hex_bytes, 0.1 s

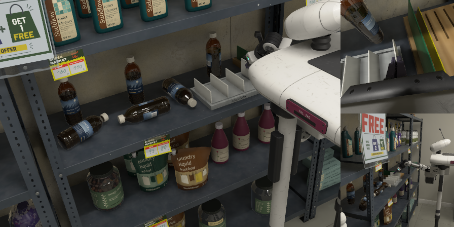R 279 801 1595, -30 72 63, 90 0 43, 3. Base. Camera 1881, -5 54 84, 100 10 0

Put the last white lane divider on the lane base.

7DE7FC815800800800FFF800800800
